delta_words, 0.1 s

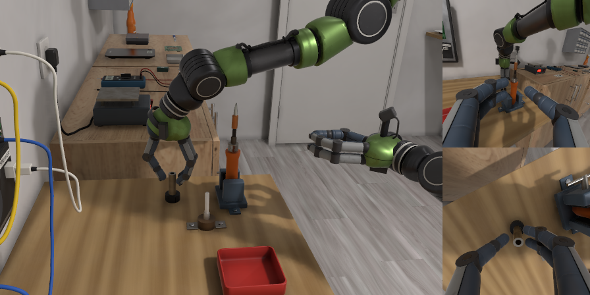R -92 431 833, 3 100 2, 98 -2 -18, 24, tips 0 -20 145, 12 19 147, -12 22 146. L 200 314 776, -92 -1 39, 39 1 92, 26, tips 0 22 145, 12 -21 146, -12 -21 146. Camera 491, 1 40 92, 100 -4 0

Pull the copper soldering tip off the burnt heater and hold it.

R right 0 open 2t500499500i500501500m500499501 L right 0t500500500i500500500m500500500
